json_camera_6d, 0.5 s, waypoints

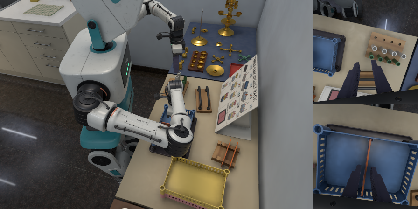R 94 101 1091, 5 68 73, 30 -71 64, 24. L 107 -202 1157, 5 69 73, -5 -72 69, 29. Base. Camera 969, -5 -68 -73
{"right": {"position": [0.094, 0.101, 1.091], "rotation": [-0.954, -0.183, 0.238, 0.295, -0.712, 0.637], "gripper": 0.024}, "left": {"position": [0.107, -0.202, 1.157], "rotation": [-0.997, 0.077, 0.003, -0.054, -0.724, 0.688], "gripper": 0.029}, "base": [0.000, 0.000, 0.000]}

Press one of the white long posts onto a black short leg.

{"right": {"position": [0.118, 0.117, 0.960], "rotation": [-0.974, -0.123, 0.192, 0.221, -0.723, 0.654], "gripper": 0.024}, "left": {"position": [0.100, -0.146, 1.272], "rotation": [-0.986, 0.154, -0.069, -0.159, -0.711, 0.685], "gripper": 0.029}, "base": [0.000, 0.000, 0.000]}
